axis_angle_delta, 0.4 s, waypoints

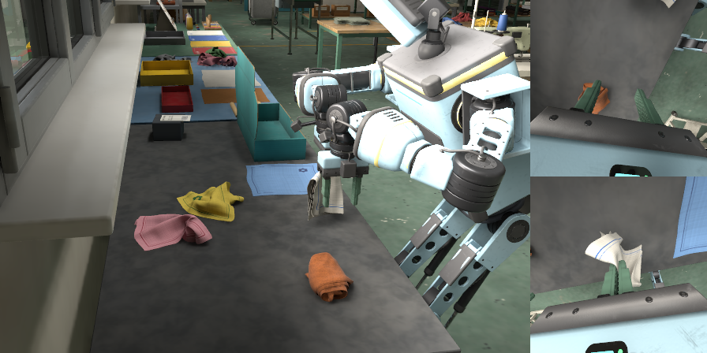R 422 86 141, 0 0 -100, -1 -100 0, 3. L 440 270 150, 0 0 -100, -100 -2 0, 60. Base. Camera 837 1381 710, -17 -90 -40, -98 18 2

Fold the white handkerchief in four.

right position: -0.5 0.2 -1.9; rotation: 0.88 -0.45 0.16 1.3; gripper: 0.1
left position: 0.0 0.0 0.0
base: 0.0 0.0 0.0
